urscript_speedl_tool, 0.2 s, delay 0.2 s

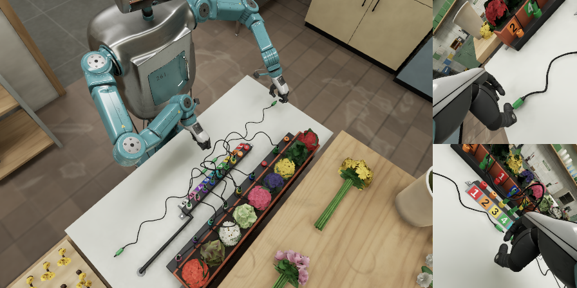R -14 1038 586, -4 100 -4, 70 0 -71, 1, tips 18 35 103, 19 58 104, 6 43 72. L 360 1059 874, 3 100 3, -72 0 70, 11, tips 17 -28 106, 17 -66 108, 7 -43 74. Base. Camera 1945, 5 87 50, 100 -5 0

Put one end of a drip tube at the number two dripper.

speedl(in_tool([0.007, 0.143, 0.012, 0.00, 0.00, 0.00]), a=5) # right
rq_move(225) # right
set_thumb([0.000, 0.000, 0.000]) # right
set_index([0.000, 0.000, 0.000]) # right
set_middle([0.000, 0.000, 0.000]) # right
speedl(in_tool([0.000, 0.000, 0.000, 0.00, 0.00, 0.00]), a=5) # left
rq_move(223) # left
set_thumb([0.000, 0.000, 0.000]) # left
set_index([0.000, 0.000, 0.000]) # left
set_middle([0.000, 0.000, 0.000]) # left
set_base([0.000, 0.000, 0.00])
